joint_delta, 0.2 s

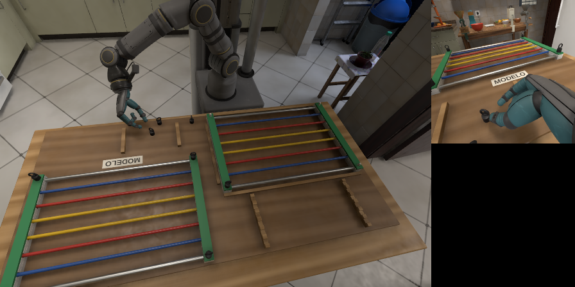R joints 62 21 -15 99 62 71 -45, 332 -339 55, 39 62 -67, 77 -63 -13, 8, tips 13 25 105, 13 54 105, 5 36 62. Torso joints 357. Base. Camera 831 -222 612, -55 16 -82, 19 98 6

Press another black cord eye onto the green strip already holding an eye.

R497498502508502493496501t500501500i500500499m500500500 B500500500
